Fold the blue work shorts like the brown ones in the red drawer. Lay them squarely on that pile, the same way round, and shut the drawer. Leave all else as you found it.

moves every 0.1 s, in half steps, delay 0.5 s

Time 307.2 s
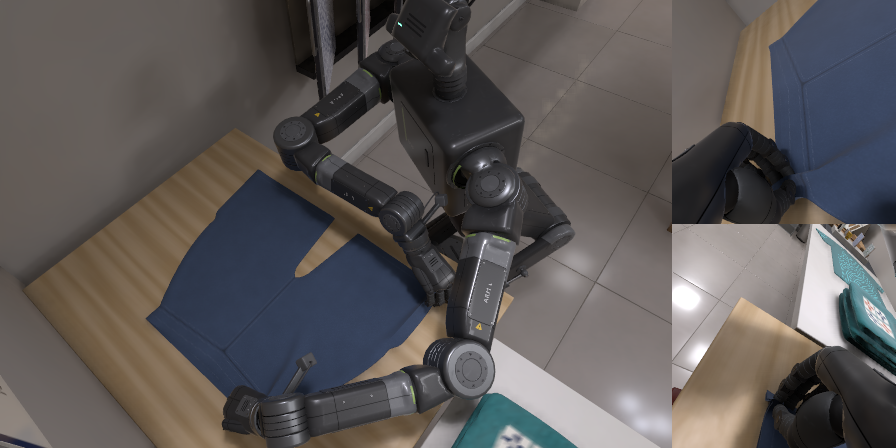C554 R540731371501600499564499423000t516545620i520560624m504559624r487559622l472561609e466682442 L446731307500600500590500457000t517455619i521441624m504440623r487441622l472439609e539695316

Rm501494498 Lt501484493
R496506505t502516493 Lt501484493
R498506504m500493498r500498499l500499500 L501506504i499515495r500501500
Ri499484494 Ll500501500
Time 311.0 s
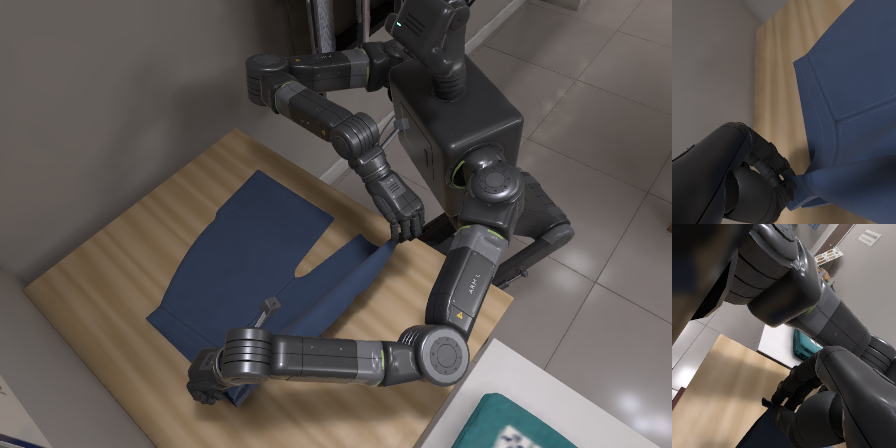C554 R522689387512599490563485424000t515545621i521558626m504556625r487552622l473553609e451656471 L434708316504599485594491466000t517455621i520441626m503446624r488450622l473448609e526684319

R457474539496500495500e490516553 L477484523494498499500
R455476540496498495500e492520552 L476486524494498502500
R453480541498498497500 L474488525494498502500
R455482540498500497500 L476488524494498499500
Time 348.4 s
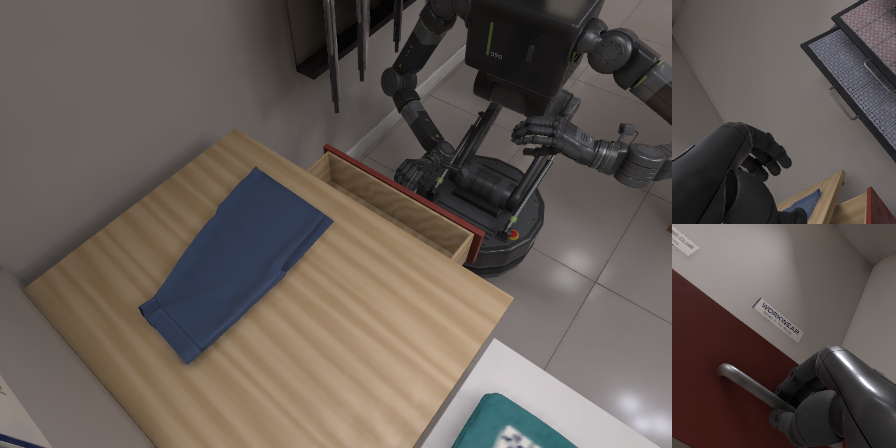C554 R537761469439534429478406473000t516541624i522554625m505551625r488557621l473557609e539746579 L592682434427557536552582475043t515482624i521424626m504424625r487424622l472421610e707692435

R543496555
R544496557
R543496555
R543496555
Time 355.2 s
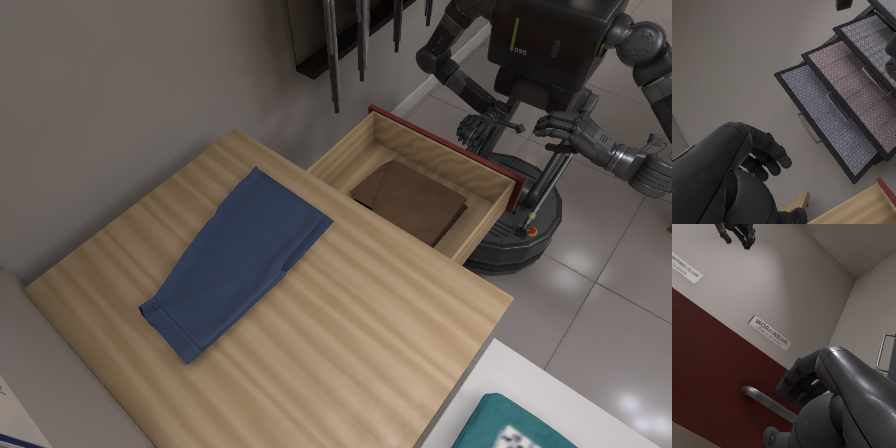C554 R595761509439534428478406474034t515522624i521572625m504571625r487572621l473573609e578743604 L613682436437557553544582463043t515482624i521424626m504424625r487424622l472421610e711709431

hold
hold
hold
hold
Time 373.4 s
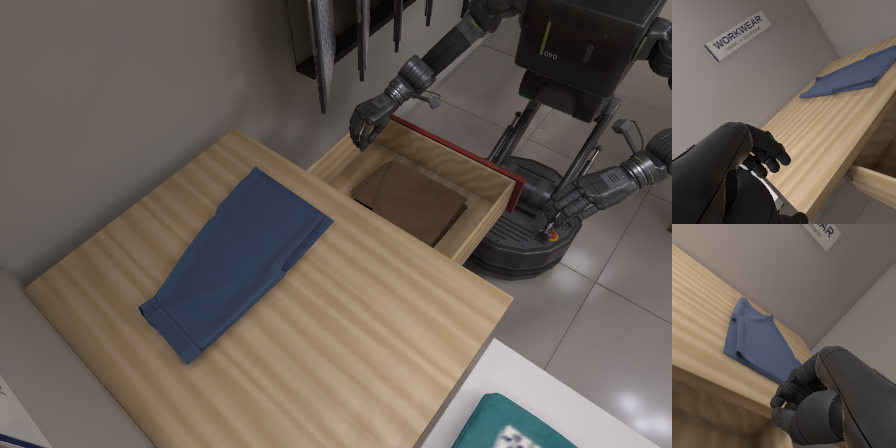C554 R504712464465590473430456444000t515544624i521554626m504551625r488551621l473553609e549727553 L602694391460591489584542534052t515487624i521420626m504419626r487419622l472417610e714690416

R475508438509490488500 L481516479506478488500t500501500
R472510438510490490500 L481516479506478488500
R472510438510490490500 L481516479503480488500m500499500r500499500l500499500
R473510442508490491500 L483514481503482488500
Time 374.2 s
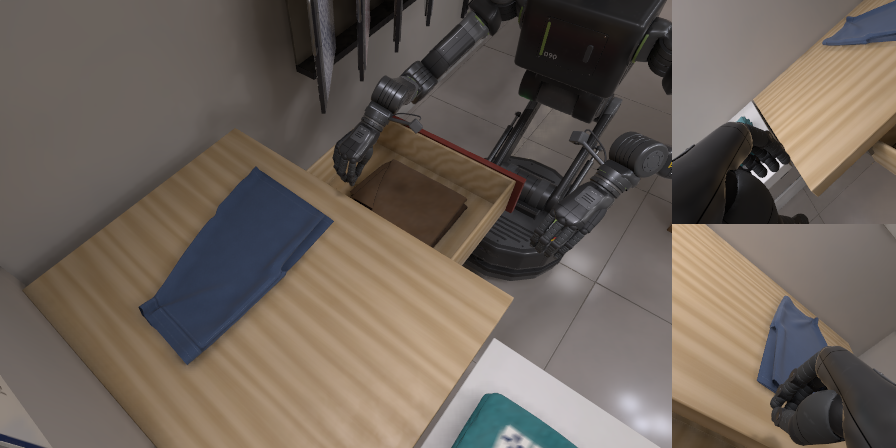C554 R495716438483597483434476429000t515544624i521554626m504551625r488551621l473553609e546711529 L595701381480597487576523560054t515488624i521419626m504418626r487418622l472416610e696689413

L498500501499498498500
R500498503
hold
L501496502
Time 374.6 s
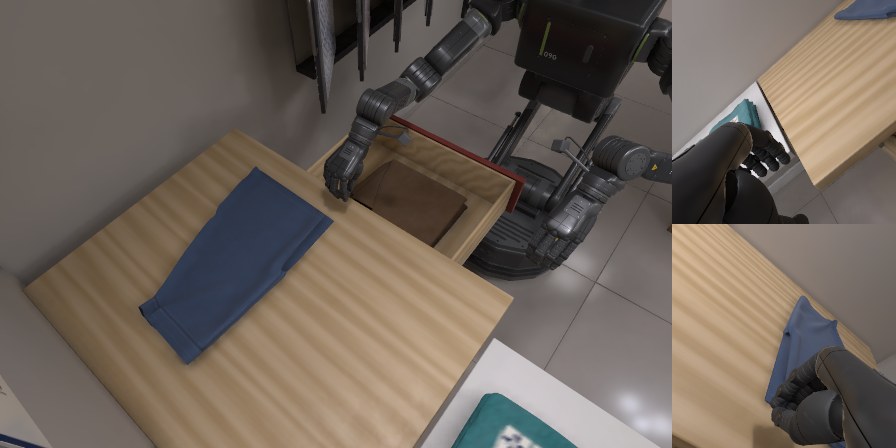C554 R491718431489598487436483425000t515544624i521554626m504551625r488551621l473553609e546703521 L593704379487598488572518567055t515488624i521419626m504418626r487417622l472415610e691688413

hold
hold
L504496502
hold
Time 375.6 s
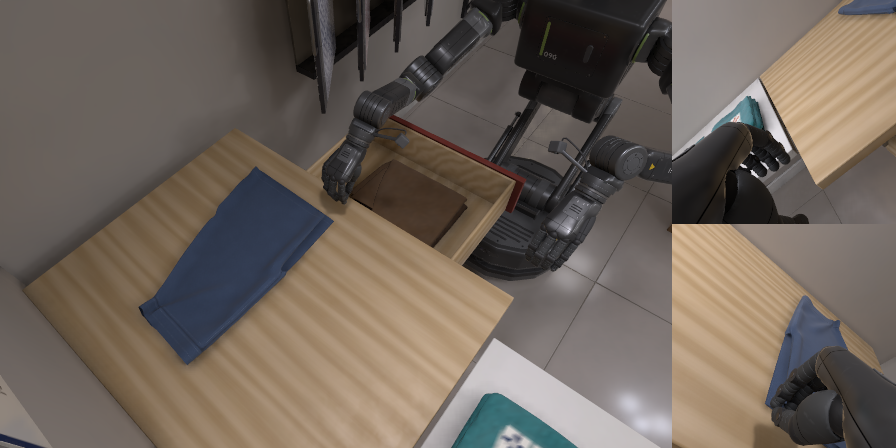C554 R491718430489599487436483425000t515544624i521554626m504551625r488551621l473553609e547701519 L593704378488598488571517568055t515488624i521419626m504418626r487417622l472415610e690688413

B528500500
B538500500
B546500500
B552500500
B556500500
B557500500
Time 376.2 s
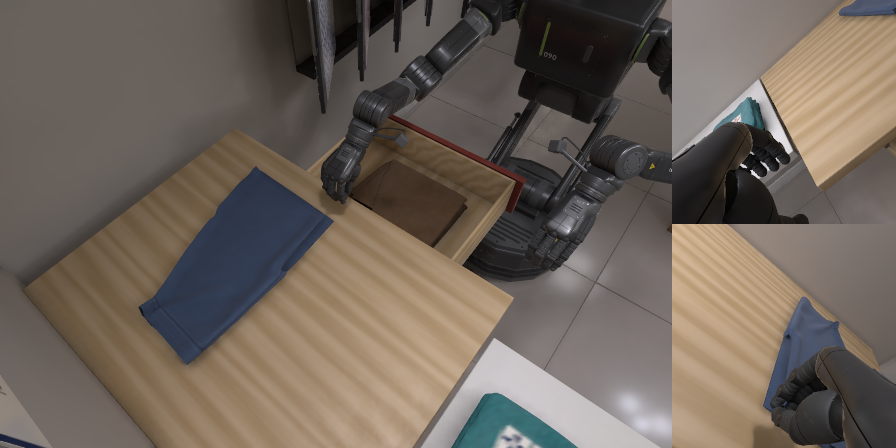C554 R490717429489598487436483425000t515544624i521554626m504551625r488551621l473553609e545701517 L592703377487598487571518568055t515488624i521419626m504418626r487417622l472415610e688688411

B555499500
B551499500
B545500500
B536500500
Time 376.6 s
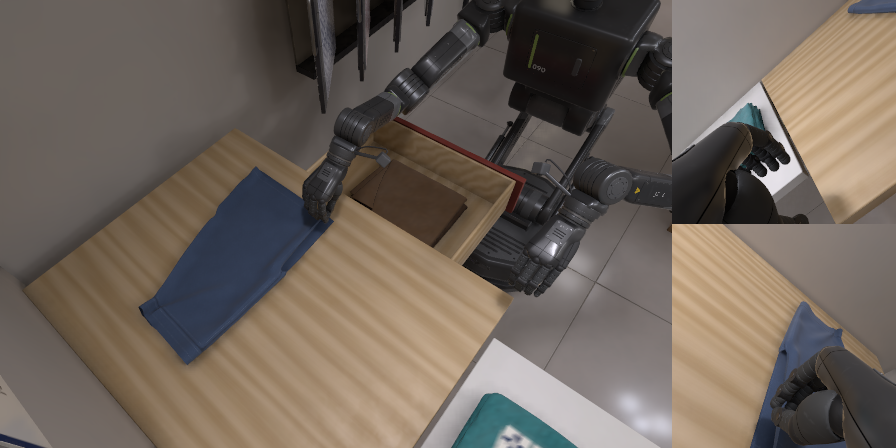C554 R476718412489599487436483425000t515544624i521554626m504551625r488551621l473553609e530701499 L578704361488599488571517568055t515488624i521419626m504418626r487417622l472415610e673688393

B525500500
B513500500
hold
hold
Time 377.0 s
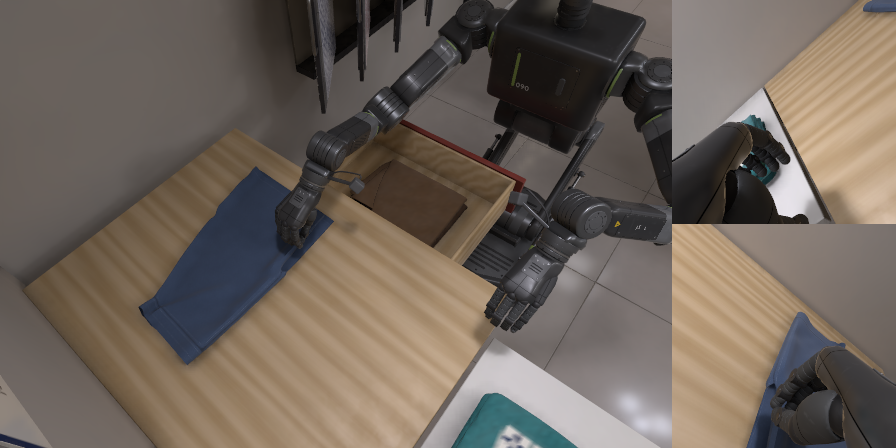C554 R463718397489599487436483425000t515544624i521554626m504551625r488551621l473553609e519701487 L565704346488599488571517568055t515488624i521419626m504418626r487417622l472415610e662688381

hold
hold
hold
hold
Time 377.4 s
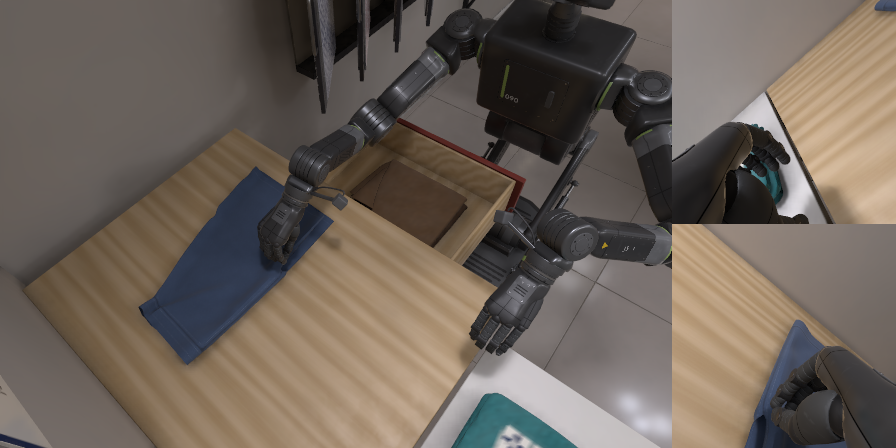C554 R455718388489599487436483425000t515544624i521554626m504551625r488551621l473553609e512701479 L558704337488599488571517568055t515488624i521419626m504418626r487417622l472415610e655687372

hold
hold
hold
hold
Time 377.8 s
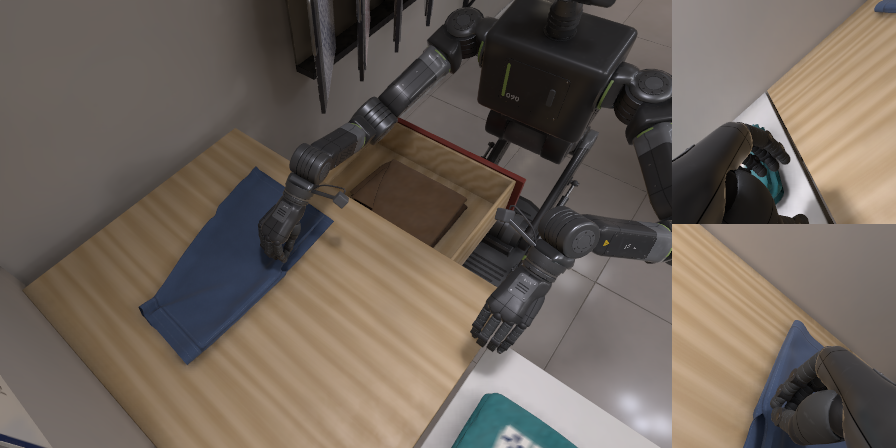C554 R456718389489599487436483425000t515544624i521554626m504551625r488551621l473553609e512701478 L558703338488598488571517568055t515488624i521419626m504418626r487417622l472415610e655688372

R500506503
R501514504
R500528507
R502534509
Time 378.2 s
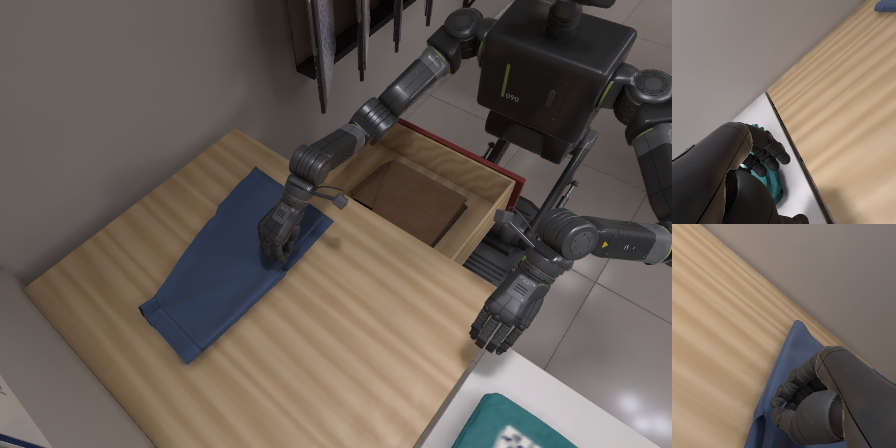C554 R456718389489599487436483425000t515544624i521554626m504551625r488551621l473553609e512701478 L558704337488598488571517568055t515488624i521419626m504418626r487417622l472415610e655688372

R502536509
R500530507
R502524506
R501516504498498501500
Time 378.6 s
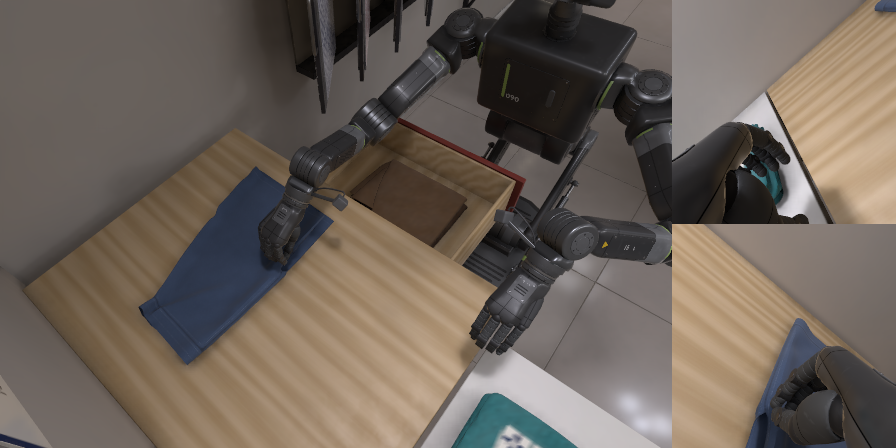C554 R456721389489599487436483425000t515544624i521554626m504551625r488551621l473553609e512702479 L558704337488598488571517568055t515488624i521419626m504418626r487417622l472415610e655688372

Rt502513495i500492497m501497498r500497500l500497500
Rt503523490i499487494m501494497
Rt504527487i499484493m501493497
Rm500493497
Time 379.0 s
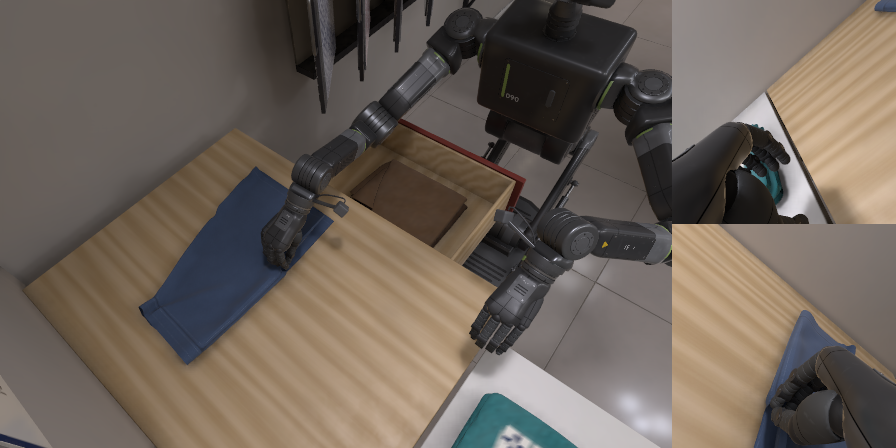C554 R456727390489599487436483425000t515544624i521554626m504551625r488551621l473553609e513706481 L558704337488598488571517568055t515488624i521419626m504418626r487417622l472415610e655688372

R501498502
Ri496485493
R501500502i496485493r500499500
R501502502
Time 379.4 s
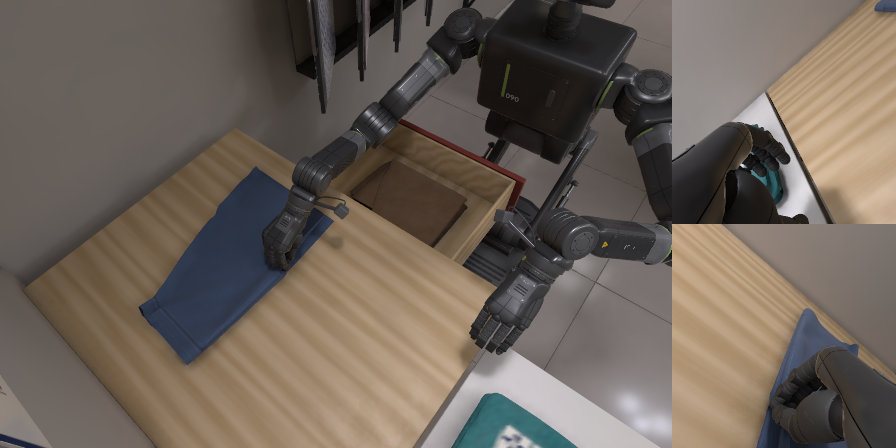C554 R456729390489598486437482424000t515548623i522554625m504551625r488548621l473550609e513707482 L558704337488598488571517568055t515488624i521419626m504418626r487417622l472415610e655688372

R502504503i499483493
R502504503
R500504503t504520489i496485493
R500504503l500499500
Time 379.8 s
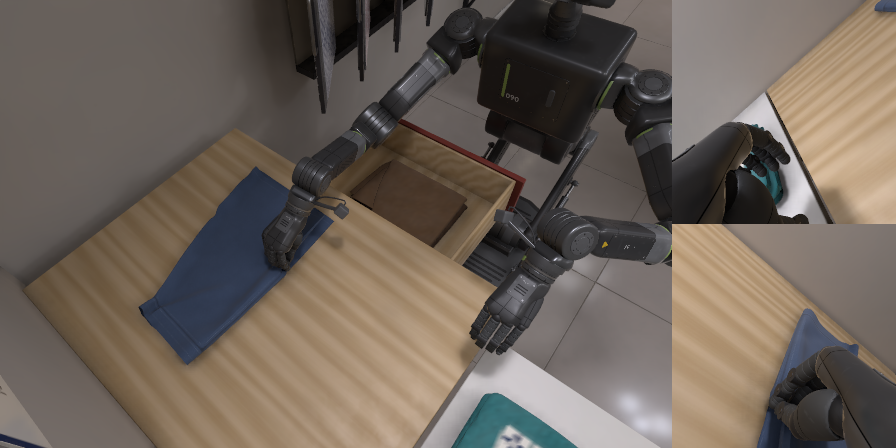C554 R456729390489598486437482424000t514551622i521555626m503550625r488548621l473550609e513707481 L558704337488598488571517568055t515488624i521419626m504418626r487417622l472415610e655688372

R501504502
Ri499485493
hold
R501502502i499484493
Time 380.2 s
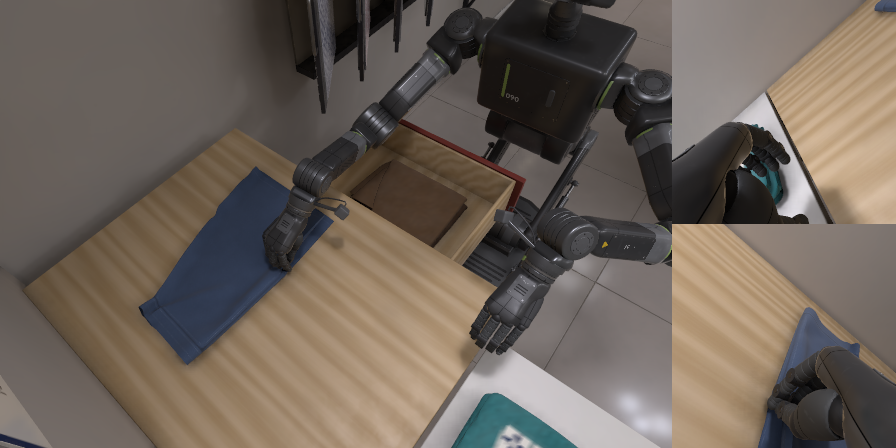C554 R456730390489598486437482424000t514552621i524552625m503550625r488547621l473550609e513708482 L558704337488598488571517568055t515488624i521419626m504418626r487417622l472415610e655688372

R501504502
hold
Ri496487494
hold
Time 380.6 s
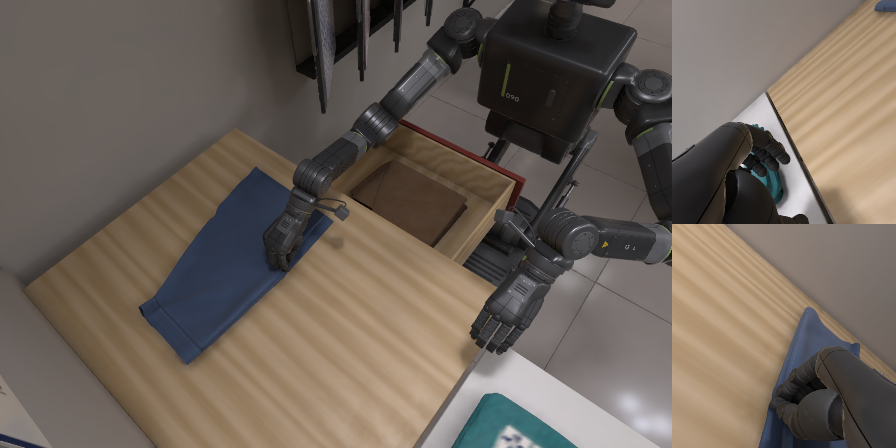C554 R456730390489598486437482424000t514553621i523553625m503551625r488547621l473549609e513708482 L558704337488598488571517568055t515488624i521419626m504418626r487417622l472415610e655688372

R506504501
R512504499
R518504497
R524504494
R529504495
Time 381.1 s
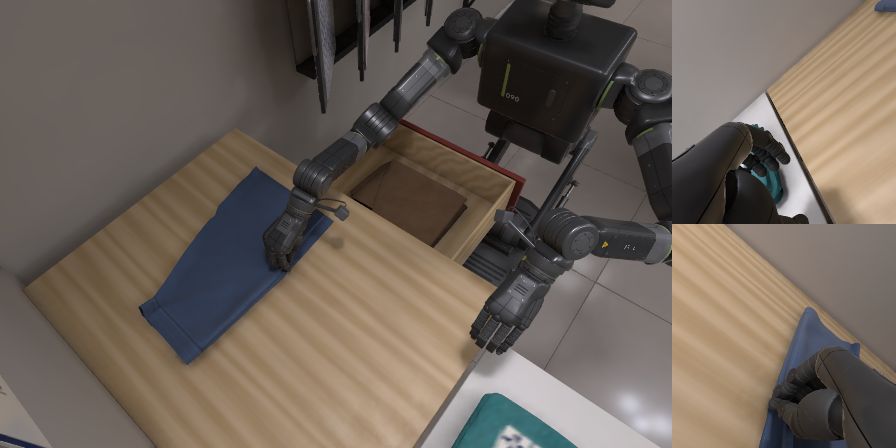C554 R456731390489598486437482424000t514553621i522552625m503550625r488547621l473549609e513708482 L558704337488598488571517568055t515488624i521419626m504418626r487417622l472415610e655688372

R532504493
R532504493
R532504493
R532504493
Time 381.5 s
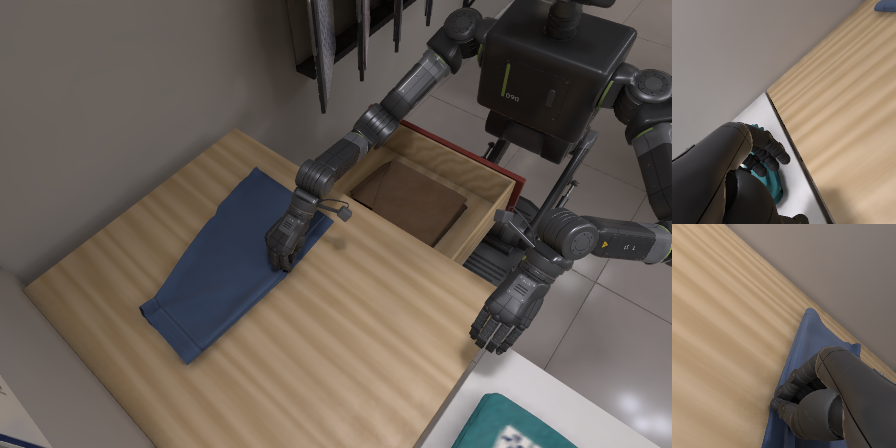C554 R458731389488598486437482425000t513553621i520553625m503551625r488547621l473549609e514709482 L558704337488598488571517568055t515488624i521419626m504418626r487417622l472415610e655688372

R532504493
R534506492502498499500
R534504492
R534504492
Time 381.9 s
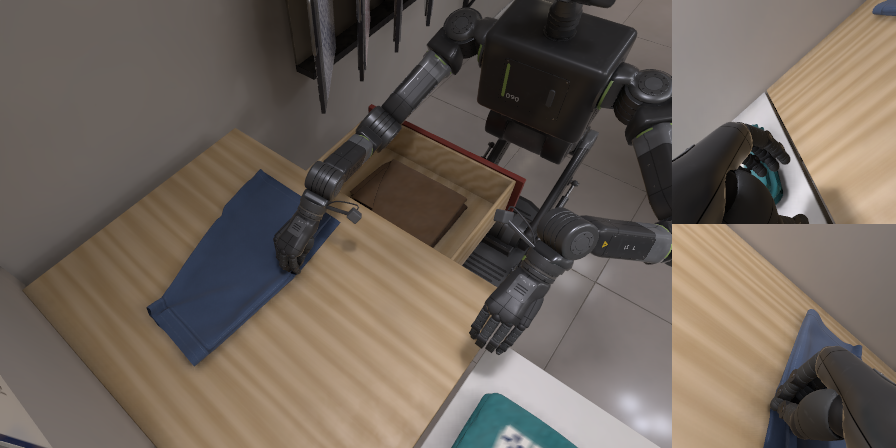C554 R463731388488598486437482425000t513553621i520553625m503551625r488547621l473549609e515711481 L558704337488598488571517568055t515488624i521419626m504418626r487417622l472415610e655688372

R526504495
hold
hold
hold
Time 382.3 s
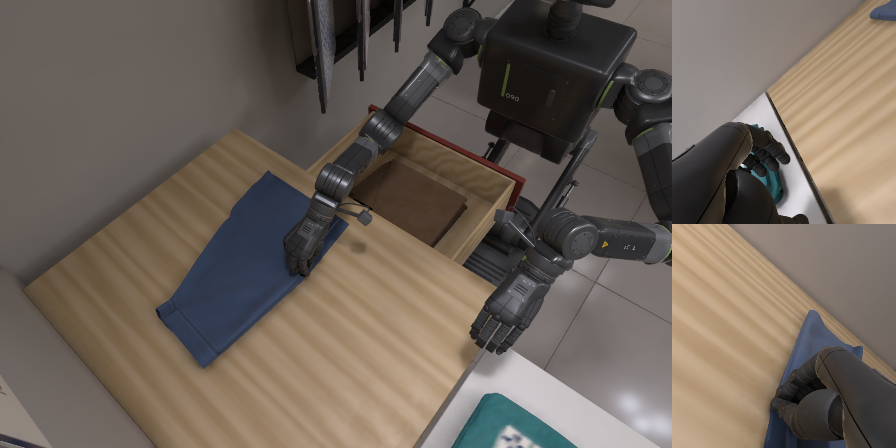C554 R469731386488598486438482424000t513553621i520553625m503551625r488547621l473549609e517713481 L558704337488598488571517568055t515488624i521419626m504418626r487417622l472415610e655688372

hold
hold
R508504501
R513506500
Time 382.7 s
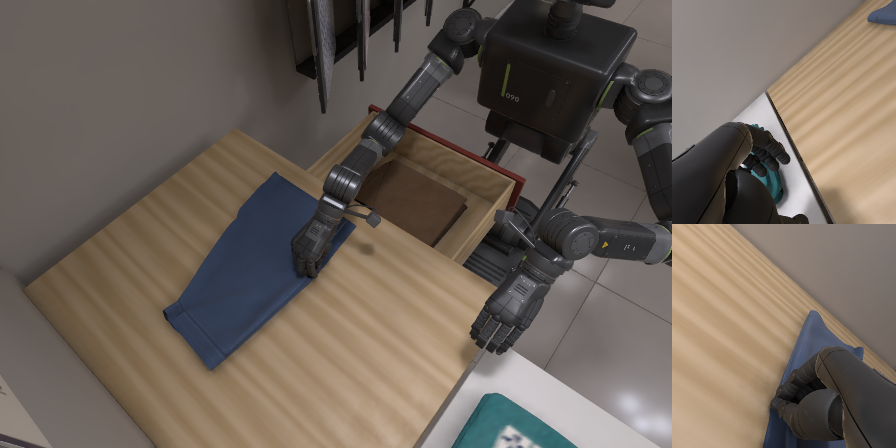C554 R472731385488598487438482424000t513553621i520553625m503551625r488547621l473549609e518714480 L558704337488598488571517568055t515488624i521419626m504418626r487417622l472415610e655688372

R519506498
R525504496
R531504494
R532504493500498497500
R534504494
R535504493
R535504493500498500500
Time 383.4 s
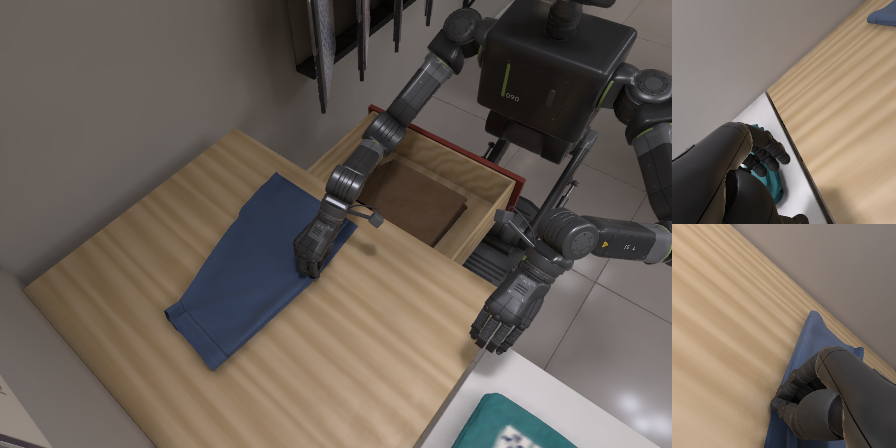C554 R475731385488598486438482424000t513553621i520553625m503551625r488547621l473549609e519715480 L558704337488598488571517568055t515488624i521419626m504418626r487417622l472415610e655688372

R537504492
R535506493
R535504493
R535504493500498497500
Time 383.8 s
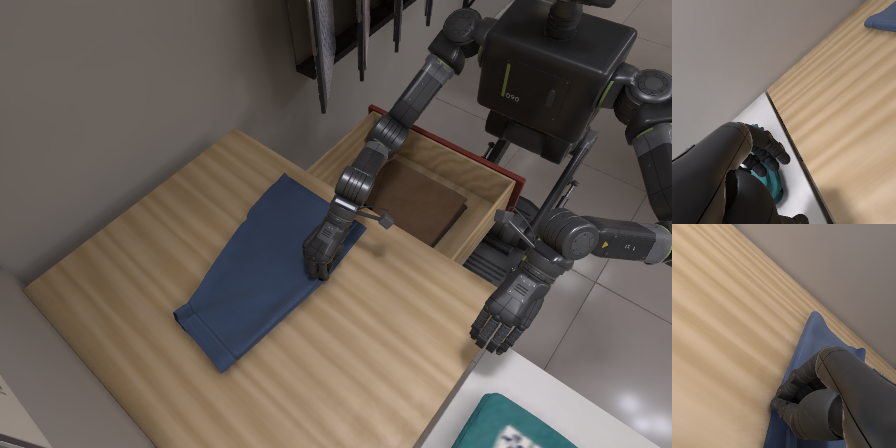C554 R481731383489598486438482423000t513553621i520553625m503551625r488547621l473549609e521716479 L558704337488598488571517568055t515488624i521419626m504418626r487417622l472415610e655688372

R537504492
R535504493
R535504493
R536504495
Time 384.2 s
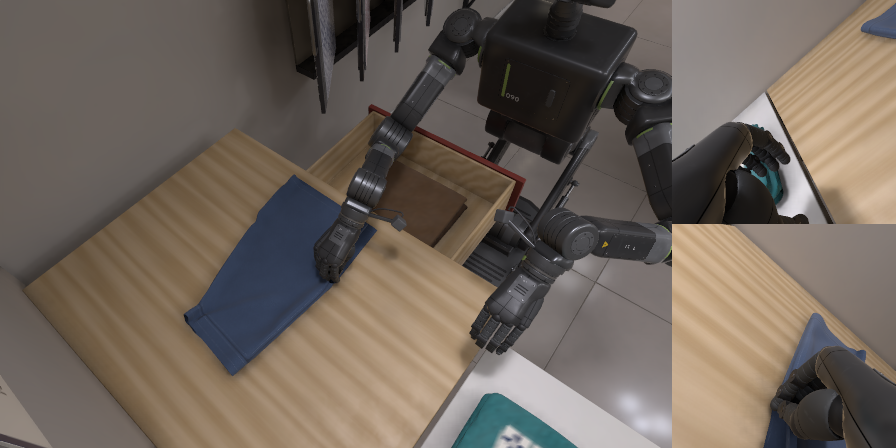C554 R486731381488598486439482423000t513553621i520553625m503551625r488547621l473549609e523717478 L558704337488598488571517568055t515488624i521419626m504418626r487417622l472415610e655688372

R536504495502498499500
R535504493
R535504493
R535504493499498498500
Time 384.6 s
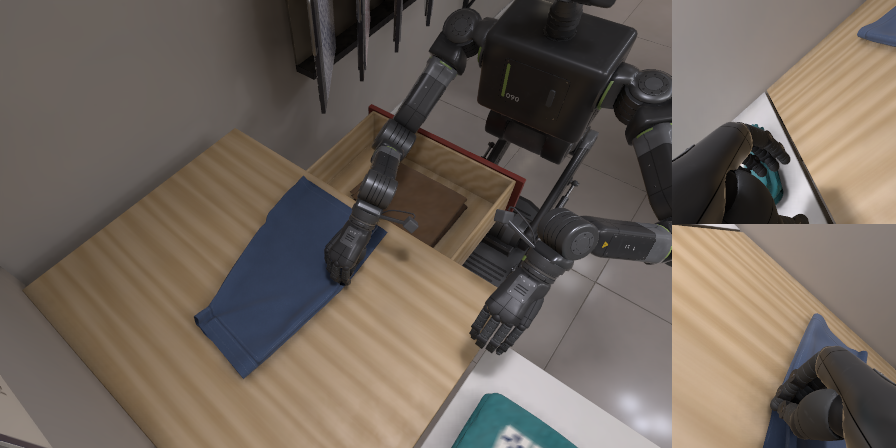C554 R493731379489598486439482423000t513553621i520553625m503551625r488547621l473549609e526719477 L558704337488598488571517568055t515488624i521419626m504418626r487417622l472415610e655688372

R535504493
R535504493
R535504493
R535504493500498497500
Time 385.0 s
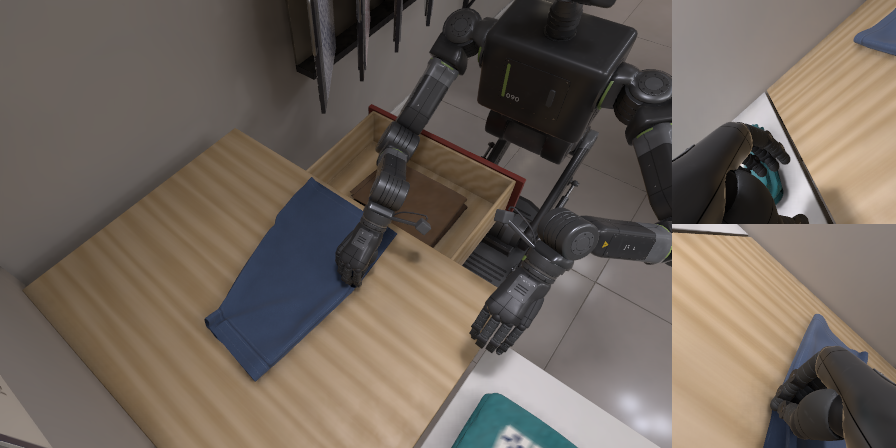C554 R498731378489598487440482422000t513553621i520553625m503551625r488547621l473549609e528719476 L558704337488598488571517568055t515488624i521419626m504418626r487417622l472415610e655688372

R534504494
R532504496
R528504496
R520504497
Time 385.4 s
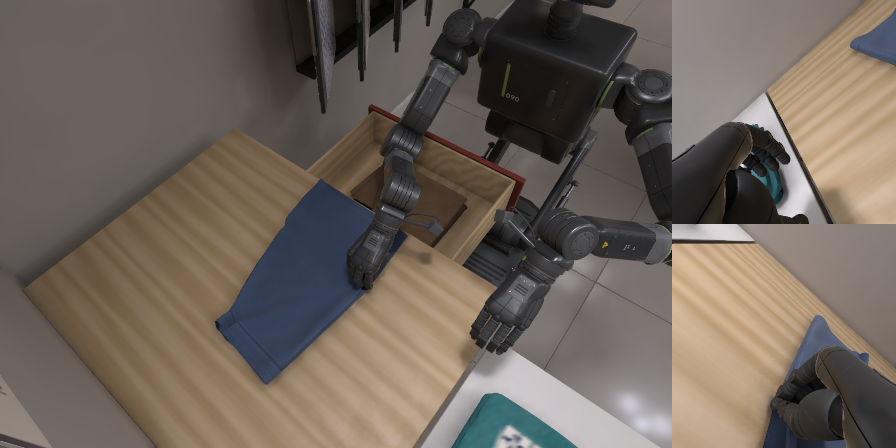C554 R505731376489598486441482422000t513553621i520553625m503551625r488547621l473549609e531721474 L558704337488598488571517568055t515488624i521419626m504418626r487417622l472415610e655688372

R516504498
hold
hold
hold
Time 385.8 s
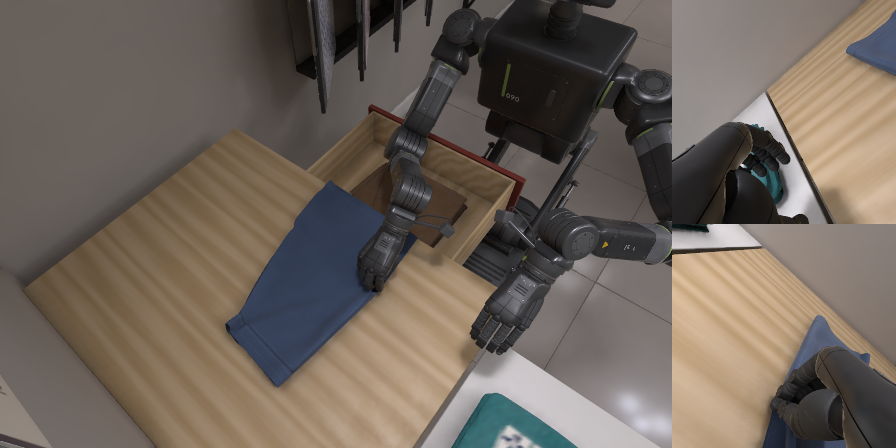C554 R511731375489598486441482421000t513553621i520553625m503551625r488547621l473549609e533721472 L558704337488598488571517568055t515488624i521419626m504418626r487417622l472415610e655688372

hold
R502492503e487490500 L497498502
R502476503t504511494i500489495m501495497r500502500l499502500e476478498 L495500504
R498462504t503495501i500499499m501502499r500507500l499506500e476474496 L489502506
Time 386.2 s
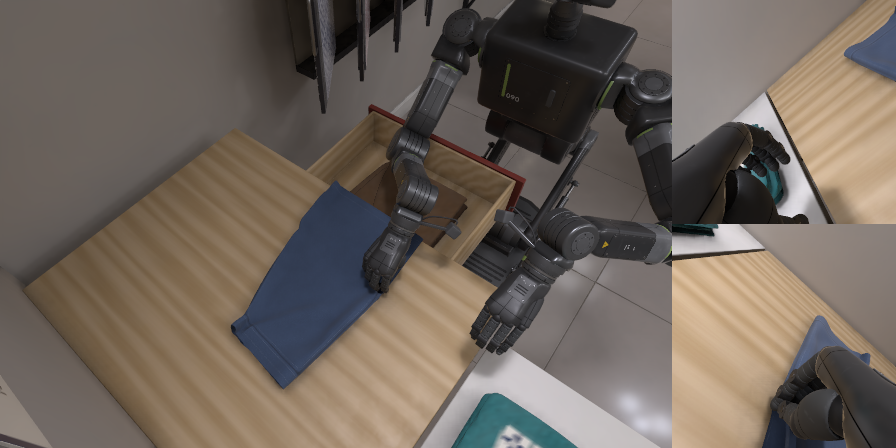C554 R513731374489598486441482421000t513553621i520553625m503551625r488547621l473549609e534721472 L558704337488598488571517568055t515488624i521419626m504418626r487417622l472415610e655688372

R495456504t502487503i500501500m501503500r500507500e483474491 L485502509502500499500
R486462511502500496500t501481504i500507501m500507501r500512501l500511500e476472496 L479504511
R473468518504500495500t501486504i499502500m500504501r500504500l500505500e465470504 L474504512502500499500
R460474526504500495500t501482504i500507500m500508501r500507500l499508500e463476514 L468506517502500499500
R450478533504502495500t500494501i499502500m501503500r500501500l500502500 L463508521503502498500
R442480540504502495500t500492500i500507500m501508500r500507500l500507500e463484524 L454510528503502498500
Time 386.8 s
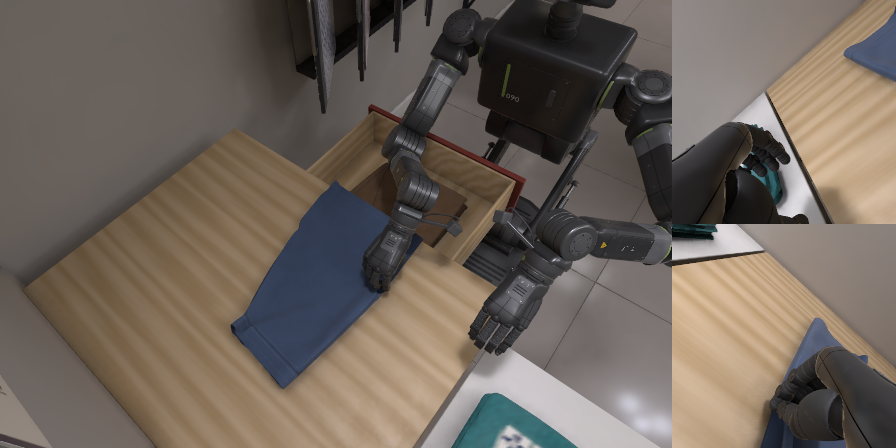C554 R513727374490598486441483421000t514553620i522553625m503552624r488549621l472551609e531718472 L557704337488598488571517568055t515488624i521419626m504418626r487417622l472415610e654688372

R439484542504502495500t500498500i500502500m500503500r500502500l501502500e454478533 L444512533506502498500
R436488542504502495500t500493500i500506500m500507500r500507500l500507500e454478535 L433512541506502498500
R438490540502502493500t500498500i500502500m500502500r500502500l500502500 L427512546504502499500
R445496540502500493500t500492500i500507500m500507500r500507500l500507500 L424514549504502499500
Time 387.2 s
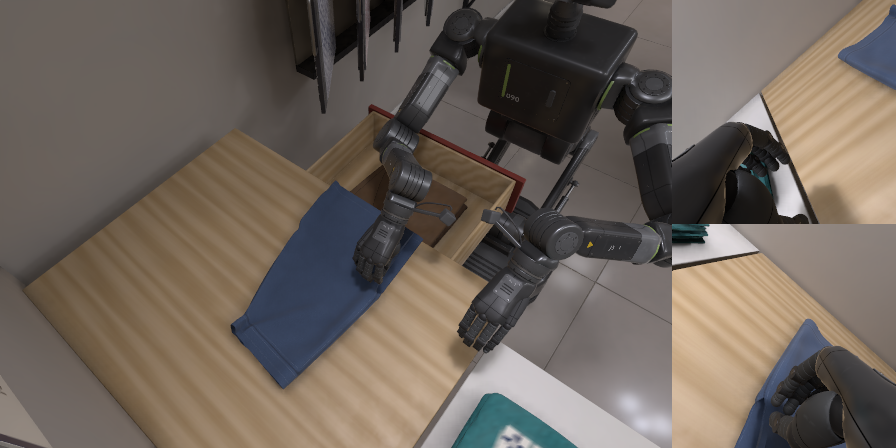C554 R509721377492599488441486421006t515537624i521558625m503557625r488558621l472560609e525713472 L552706339489599490571516569055t515488624i521419626m504418626r487417622l472415610e649688372

R451496538502500496500t500498500i500502500m500502500r500502500l500502500 L425516547504502499500
R452498537502500496500t500493500i500507500m500507500r500507500l500507500 L430514547506502498500
R451500535502500496500t500498500i500502500m500502500r500502500l500502500 L436514544504502499500
R452500537502500496500t500493500i500507500m500507500r500507500l500507500 L442512540504502499500
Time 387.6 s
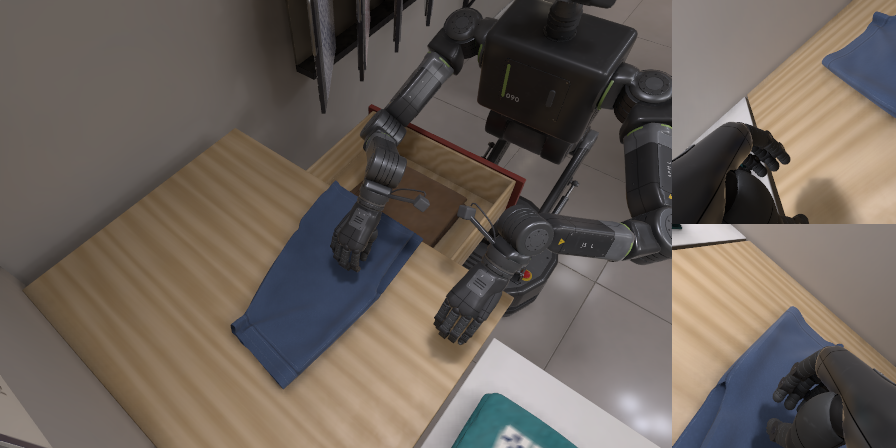C554 R495718385496599491439490421020t515529624i521564625m504565625r487565622l472567609e515709480 L540709347490599494573511568055t515488624i521419626m504418626r487417622l472415610e635688375

R454502535502502496500t501498500i500502500m500502500r500502500l500502500 L445514537504502499500
R454502535502502496500t501493500i500506500m500506500r500506500l500506500 L448514538504502499500
R452504537502500496500t500498500i500502500m500502500r500502500l500502500 L448516538504502499500e450490531
R454506538501500494500t500494500i500506500m500506500r500506500l500506500 L450516536504502499500
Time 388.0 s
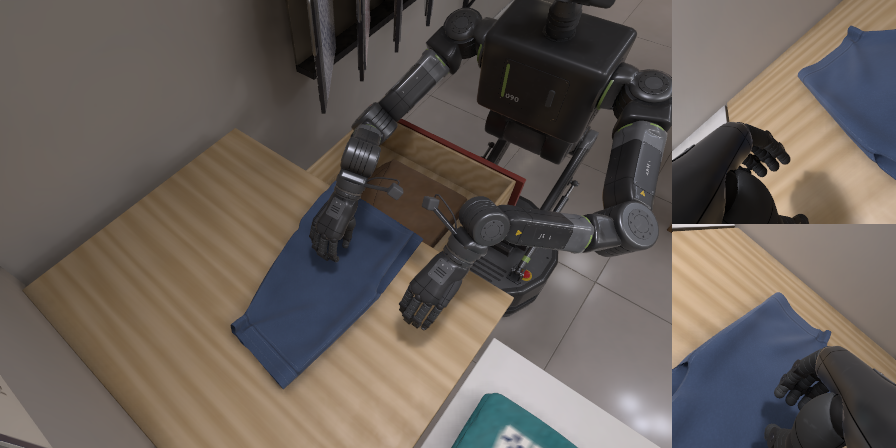C554 R486718392499600492439493421029t515525624i521569625m504569625r487569622l472571610e512709484 L527712355491600497574508567055t515488624i521419626m504418626r487417622l472415610e625688379

R455508537t500498500i500502500m500502500r500502500l500502500 L453514534
R460508533502502496500t500495500i500505500m500505500r500505500l500505500 L459512532503500500500
R465508530t500498500i500502500m500501500r500502500l500501499 L466510528503500500500
R474504522500500497500t500496500i500503500m500503500r500503500l500503499 L476508521503502500500
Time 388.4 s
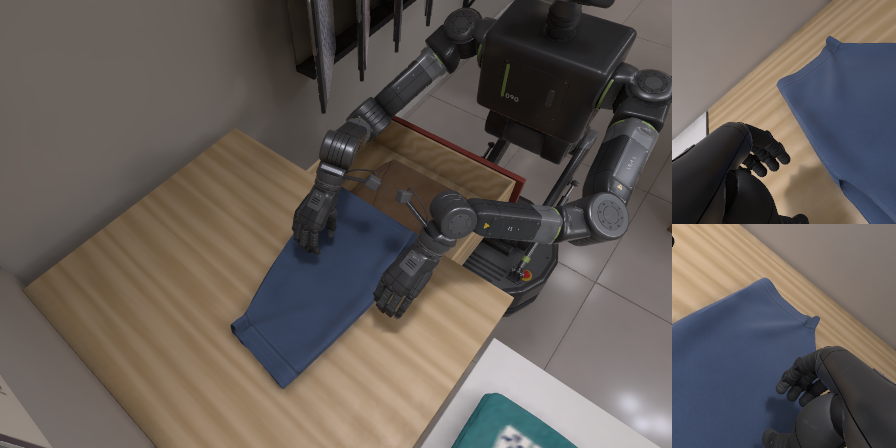C554 R476719400503600493438496422042t515519624i521575625m504575625r487576622l472578610e508708490 L514716364493600501575505566055t515488624i521419626m504418626r487417622l472415610e611687387

R482504516r500502500 L484504515503502500500e482488516
R493500508502500499500l500502500
L500498503
R504496499500500500500
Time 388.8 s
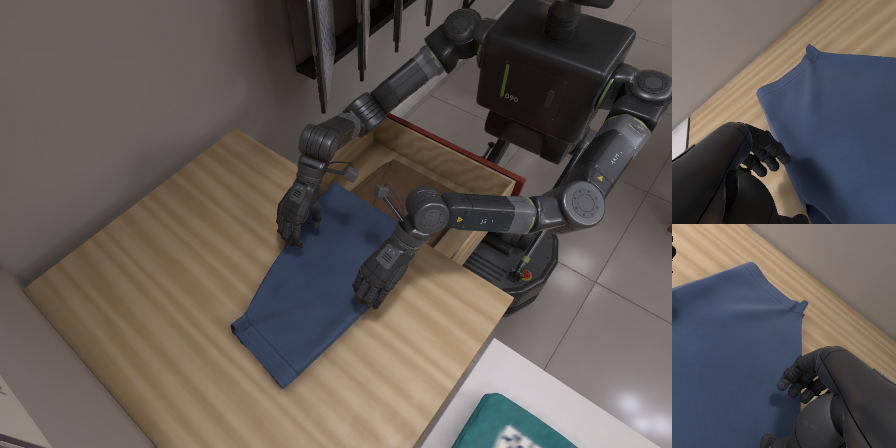C554 R467721406505600494438499422049t515515624i521579625m504579625r487579622l472582610e506708493 L505718370494600504575502566055t515488624i521419626m504418626r487417622l472415610e605686392

hold
hold
hold
hold
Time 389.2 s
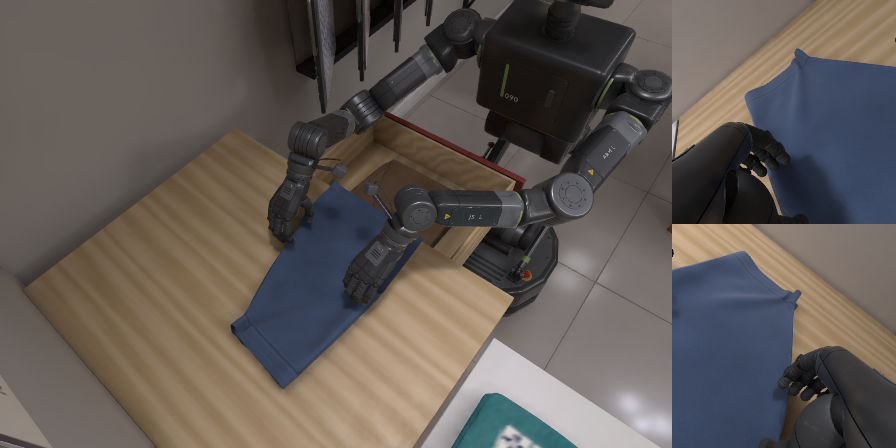C554 R463722410507600495437500422055t515512624i521582625m504582625r487583622l472585609e505707495 L501720373494600506576501565055t515488624i521419626m504418626r487417622l472415610e601684395

R504496499 L504498499
hold
hold
R503496500
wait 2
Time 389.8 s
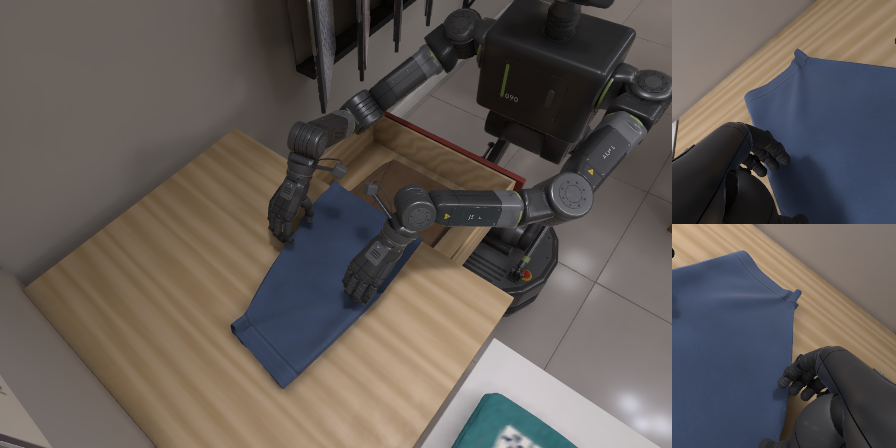C554 R463722409507600495437500422056t515512624i521582625m504582625r487583622l473585609e505707495 L501720373494600506576501565055t515488624i521419626m504418626r487417622l472415610e601684395

R503502500 L504504502
R503506498500500503500 L504510502498498501500e500500500
R505514496 L503520500e502500499
R505518494500500503500 L503522500497498500500
R505520494500502503500 L504524499497498500500
R504516495 L503520500
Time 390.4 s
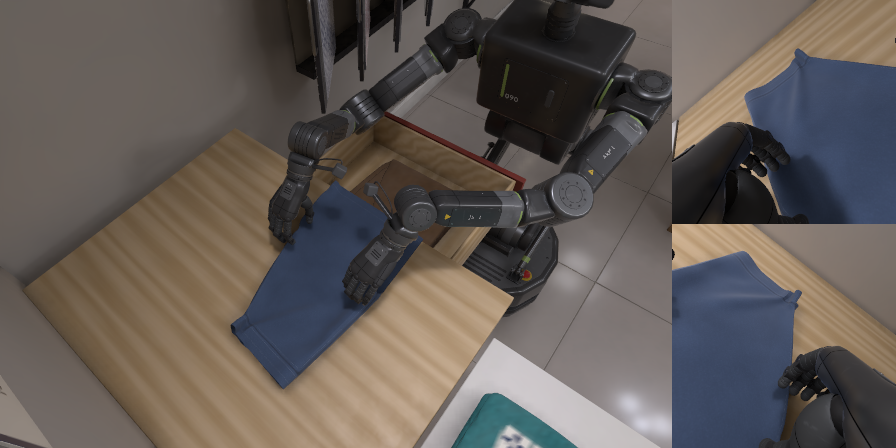C554 R463722409507600494437500422056t515512624i521582625m504582625r487583622l473585609e505707495 L501720373494600506576501565055t515488624i521419626m504418626r487417622l472415610e601684395

R503512498500500503500 L503516500498498501500
R503508498500500503500 L503512500
hold
hold
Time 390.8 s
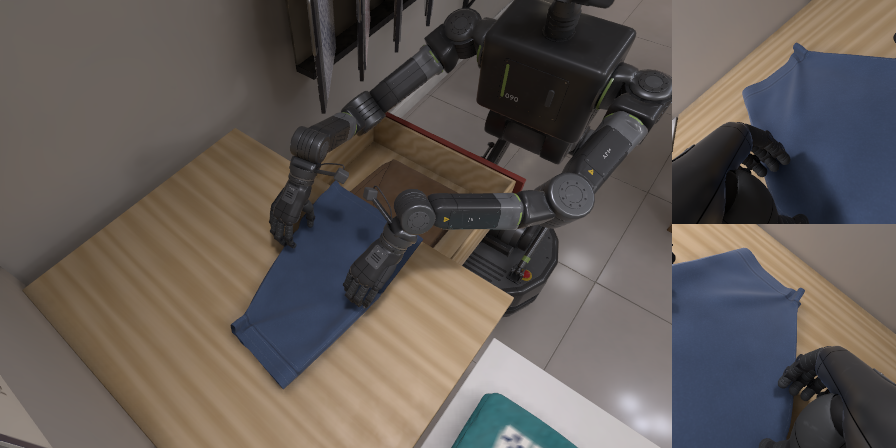C554 R464726408506600494437499422056t515512624i521582625m504582625r487583622l473585609e506709495 L501725373494600504575502566055t515488624i521419626m504418626r487417622l472415610e601685395

hold
hold
R503500500 L503500500
R503504500 L503504500
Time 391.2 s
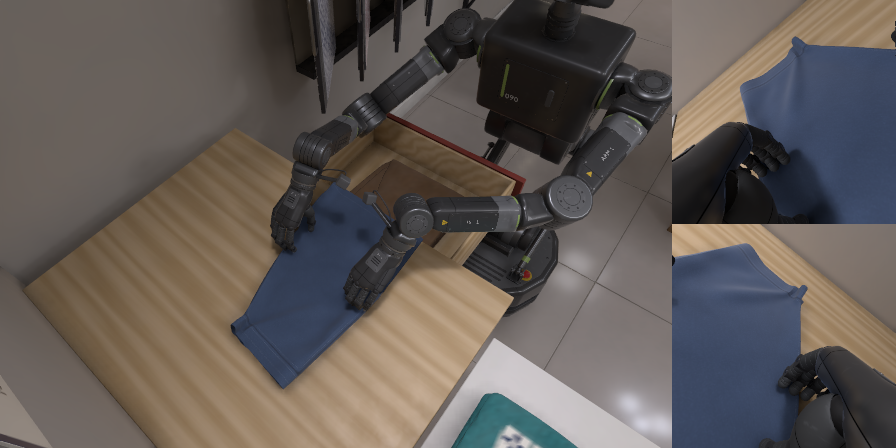C554 R464728407504600494437498422056t515512624i521582625m504582625r487583622l473585609e507710495 L501728372493600503574503567055t515488624i521419626m504418626r487417622l472415610e602687395

R503506500 L503506500
R503506500 L503506500
R503506500 L502506503
R503506500 L502508503
R503508500 L503508500
R503508500 L503510500t501501500
